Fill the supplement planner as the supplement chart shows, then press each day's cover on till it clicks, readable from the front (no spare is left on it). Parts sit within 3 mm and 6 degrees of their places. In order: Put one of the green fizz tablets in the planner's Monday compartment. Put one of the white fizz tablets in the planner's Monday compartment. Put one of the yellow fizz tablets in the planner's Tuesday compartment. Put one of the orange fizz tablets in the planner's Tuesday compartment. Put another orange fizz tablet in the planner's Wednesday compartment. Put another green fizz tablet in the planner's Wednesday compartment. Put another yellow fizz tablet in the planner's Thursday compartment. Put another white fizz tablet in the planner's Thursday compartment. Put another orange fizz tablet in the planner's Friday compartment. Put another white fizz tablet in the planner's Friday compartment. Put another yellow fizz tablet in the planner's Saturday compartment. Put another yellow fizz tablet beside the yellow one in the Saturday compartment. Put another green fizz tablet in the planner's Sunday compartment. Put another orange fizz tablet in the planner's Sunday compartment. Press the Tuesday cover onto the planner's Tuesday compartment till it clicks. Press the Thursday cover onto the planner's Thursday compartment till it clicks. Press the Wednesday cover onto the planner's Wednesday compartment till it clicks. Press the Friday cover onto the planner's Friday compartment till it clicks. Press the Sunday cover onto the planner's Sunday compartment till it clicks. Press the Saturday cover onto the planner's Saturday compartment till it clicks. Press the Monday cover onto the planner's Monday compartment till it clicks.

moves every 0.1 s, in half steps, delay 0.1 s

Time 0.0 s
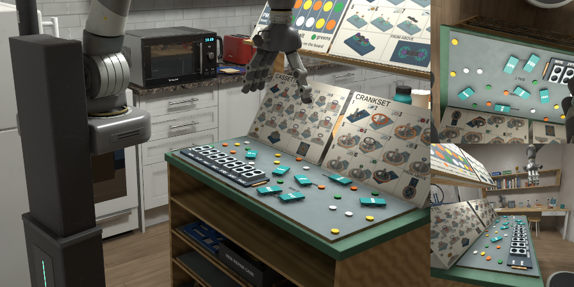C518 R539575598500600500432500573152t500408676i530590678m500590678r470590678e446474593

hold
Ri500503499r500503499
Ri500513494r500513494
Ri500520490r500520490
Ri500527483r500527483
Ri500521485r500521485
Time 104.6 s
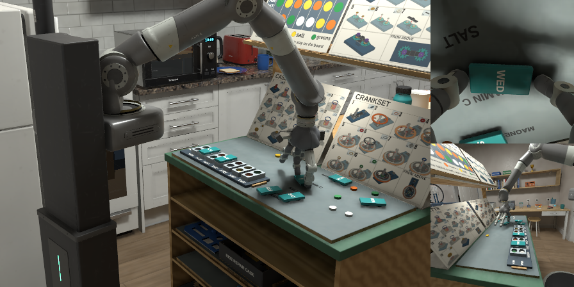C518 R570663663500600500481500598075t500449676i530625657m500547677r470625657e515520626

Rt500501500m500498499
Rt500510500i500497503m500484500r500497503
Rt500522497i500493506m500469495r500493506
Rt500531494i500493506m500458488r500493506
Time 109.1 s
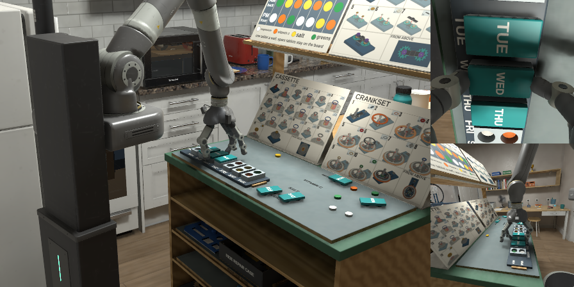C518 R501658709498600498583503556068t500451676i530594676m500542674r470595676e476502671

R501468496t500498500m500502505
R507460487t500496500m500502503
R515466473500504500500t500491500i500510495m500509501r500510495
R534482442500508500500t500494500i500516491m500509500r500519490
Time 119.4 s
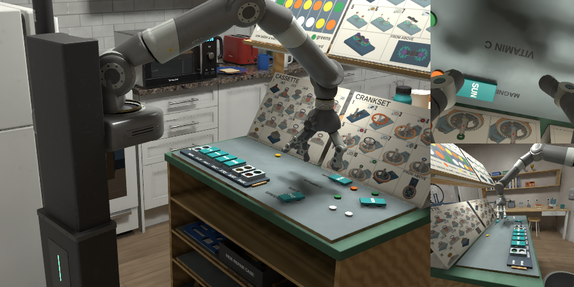C518 R587649661499600500432500573088t500443676i530623659m500554678r470621660e517524619

R572532509499518498500
R545524509499512498500
R519512505501506496500r500503497
hold
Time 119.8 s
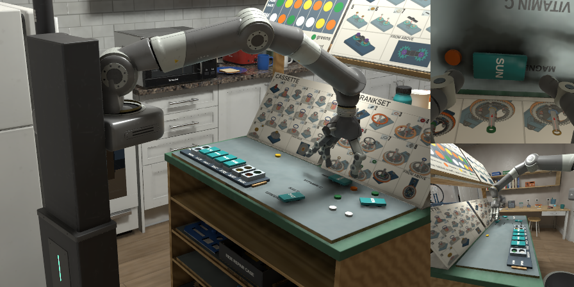C518 R602655664498600500444499583088t500443676i530623659m500554678r470620661e523542626

Rr500503497
Rr500503497
R500510500t500505500i500502498m500495500r500506495
R502528500
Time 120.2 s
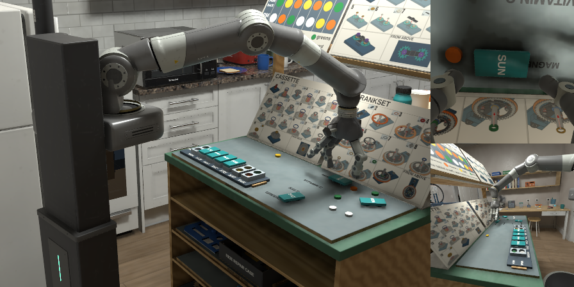C518 R603655664500600500444500583088t500443676i530623659m500554678r470618663e523542626

R502540500m500495500
R500534502t500505500m500495499
R500520502m500495498
R500506500t500505498m500495496
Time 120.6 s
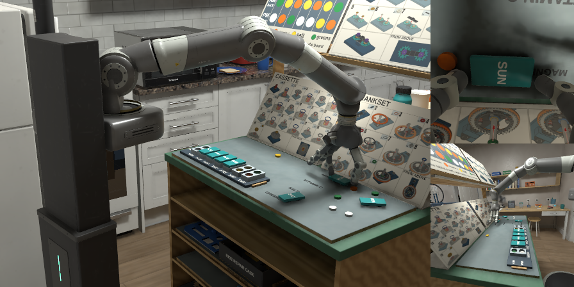C518 R603662664500600500444500583077t500448676i530622659m500549678r470624658e524546627

Rt500505496m500494493
Rt500504500m500494500
Rt500514499i500499500m500478498r500497502
Rt500525497i500496503m500463493r500493506
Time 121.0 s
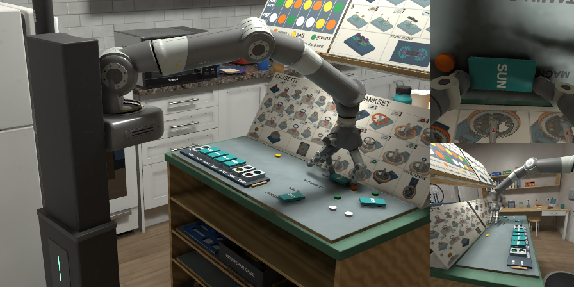C518 R603663664500600500444500583071t500451674i530622660m500545673r470624657e524547627

Rt500530494i500493505m500458487r500493506
R498494500t500531493i500494504m500459484r500492506
R494482501500502500500i500497502r500492506
R477466501500514500500i500499500r500492506
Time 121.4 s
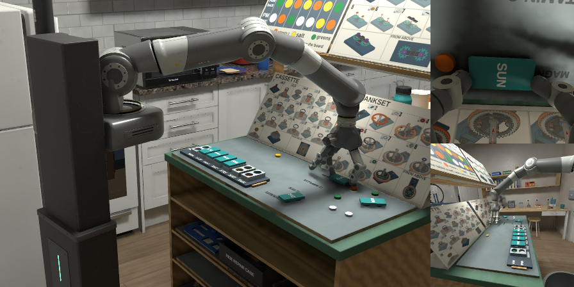C518 R603663664500600500444500583067t500452675i530609669m500543675r470617664e524547627

R445452499500534500500r500492505
R414454498500552502500
R396468498500562502500e455396506
R389482500500568502500i500505497m500459485r500494503e451404517
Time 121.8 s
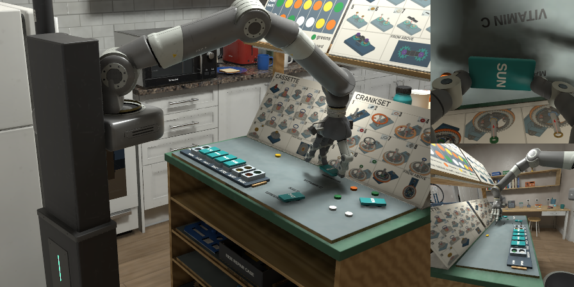C518 R592654664501600500466500594067t500452675i530603673m500543675r470606671e519530625

R385490501500572502500r500493504
R379496500500574502500
R375500499500576502500r500495502
R375500499500578502500
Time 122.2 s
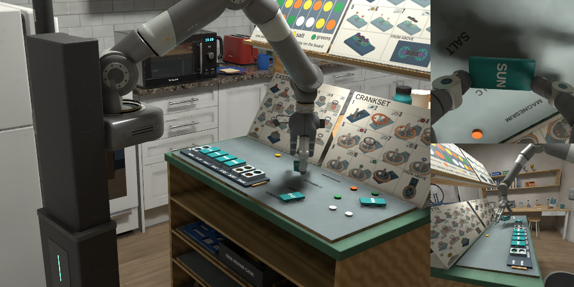C518 R566652664501600500520499598067t500452675i530607671m500543675r470600674e508510629

R375500499500578502500
R381500500500574502500r500498501
R407500501500556502500
R442500501500536502500
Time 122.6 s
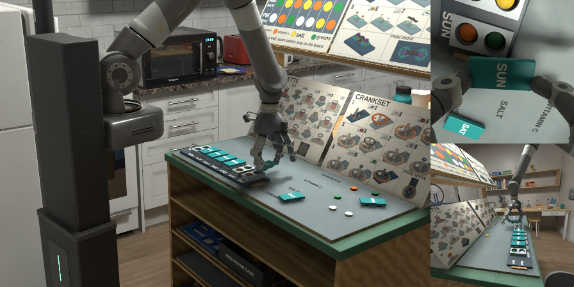C518 R539652664501600500572499569067t500452675i530608670m500543675r470596676e494498638

R473500500499518504500
hold
hold
hold
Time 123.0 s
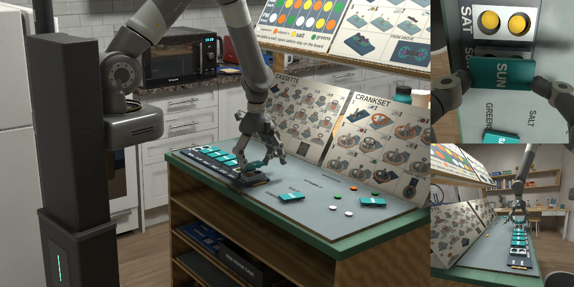C518 R531651664500600500583500556067t500452675i530608670m500543675r470595676e491495641

R500512500501498502500
R500522500503498505500
R502522499
R502516499
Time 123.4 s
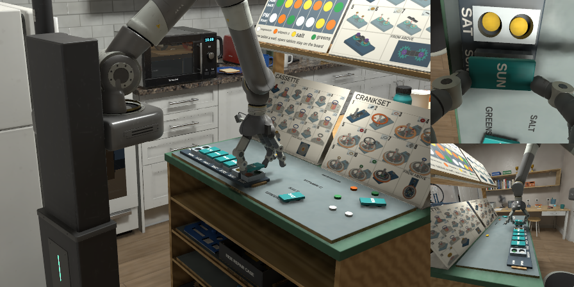C518 R531654664498600501582501557067t500452675i530608670m500543675r470595676e493497640

R500512500
R500510500
R500514500
R500516500
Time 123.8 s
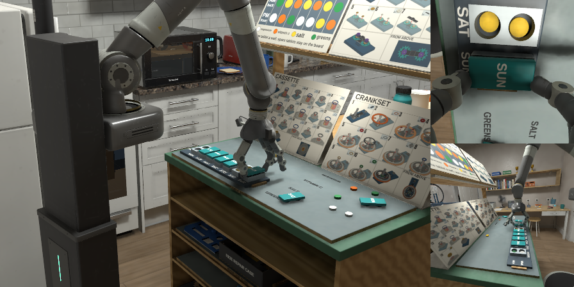C518 R531657664498600501582501557067t500452675i530608670m500543675r470595676e495499640

R498516500
R498520500
R500520500
hold
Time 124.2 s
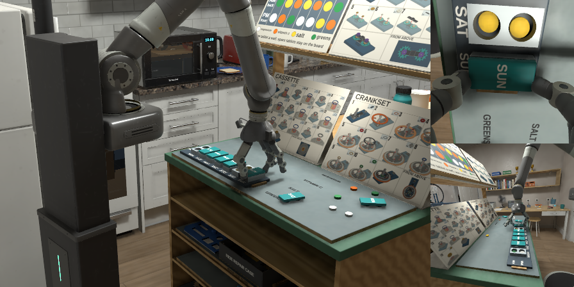C518 R531659664498600501582501557067t500453675i530608670m500543674r470595676e496500641

hold
R498506500
R498496500
R498496500
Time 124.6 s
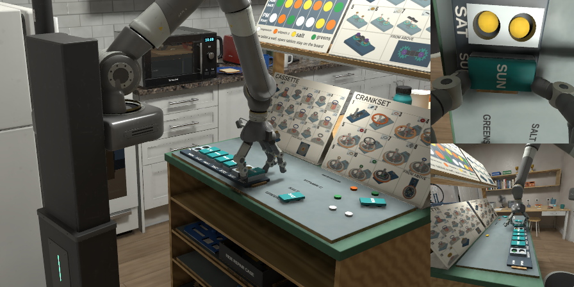C518 R531658664498600501582501557067t500453675i530608670m500543673r470595676e496500641

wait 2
Rt500515498m500478495
Rt500499500m500499500
R500484500t500499501m500501503
R500468498500502500500t500497501m500502504
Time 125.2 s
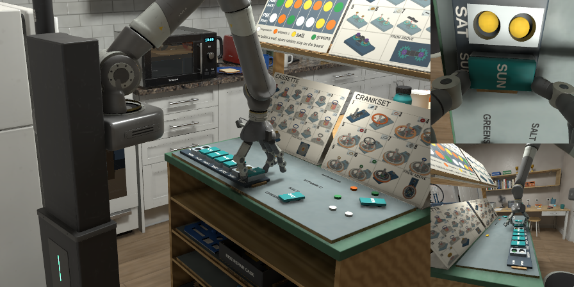C518 R531658664498600501582501557069t500452675i530608670m500544674r470595676e496500641

R506462491t500497500m500502503
R516466477500504500500t500492500i500506496m500509501r500511494
R536480451500510500500i500511491r500519490
R554494429500514500500t500495500r500520488
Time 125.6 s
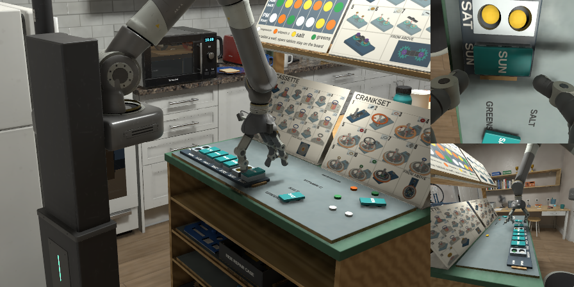C518 R532651661498600501583501555077t500448676i530609670m500548678r470597675e492495637

R562502414500516500500i500509493m500503500r500515489
R564502410499518498500i500507494r500510492
R564506410499518498500r500511491
R559514415499516498500i500507494
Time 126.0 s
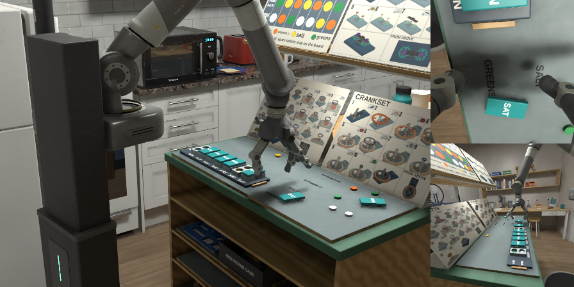C518 R546650644499600501590500545088t500443676i530618663m500554678r470616665e497497627

R546524435499512498500r500504496
R531526458498508500500
R515516481i500501499r500501499
hold
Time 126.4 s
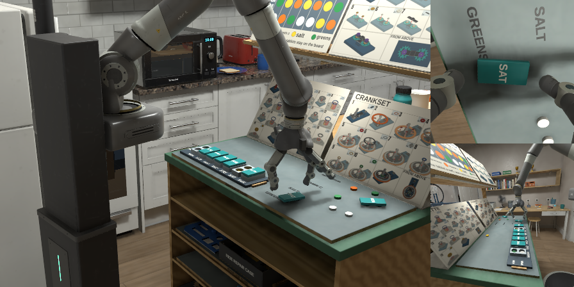C518 R556655629499600500593500536088t500443676i530625657m500554678r470624658e503503621

R500500500500500498500
R498500500
Ri500502498
R500502500t500504500i500502498m500495500
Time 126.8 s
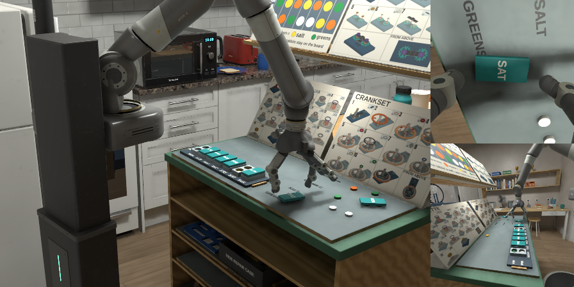C518 R556655628500600500594500535088t500443676i530623659m500554678r470625657e504503620

R500520502t500505500
R500538502t500505500m500495500
R502538500t500505500m500495499
R502526500t500505499m500495498
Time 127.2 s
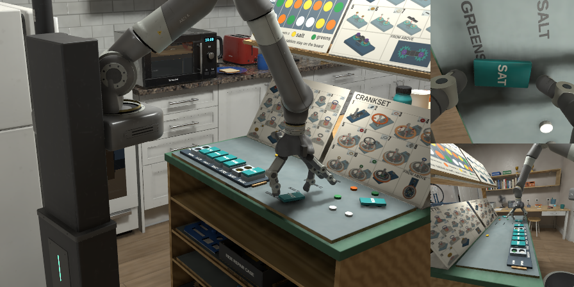C518 R556660628500600500594500535080t500447676i530622659m500550678r470625657e506506621

R498512500t500505498m500494494
Rt500505496m500494493
Rt500506500i500502498m500493500r500499501
Rt500517499i500499501m500477499r500495505
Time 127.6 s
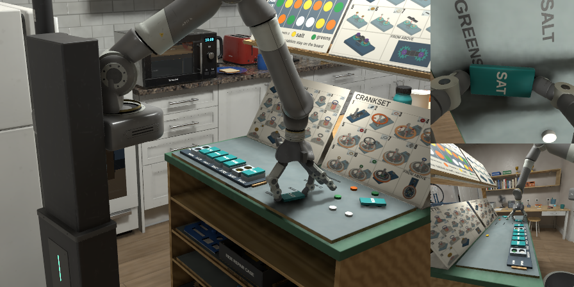C518 R557663628500600500594500535071t500451674i530622659m500545672r470625657e508508621

Rt500527496i500495504m500462493r500493506
Rt500530493i500492506m500457487r500492507
R500498500t500530492i500491507m500458485r500491507
R497486503i500492506m500458486r500493505
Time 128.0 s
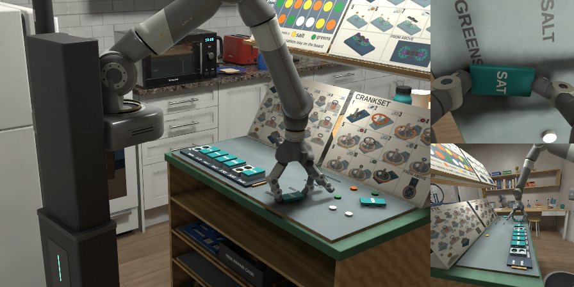C518 R557663628500600500594500535067t500453675i530617664m500543675r470617664e508508621

R493472511500498500500i500492505r500494504
R475458535500494500500r500495503
R454452563500492500500i500495503r500495503
R438462588500488500500i500493504r500494503
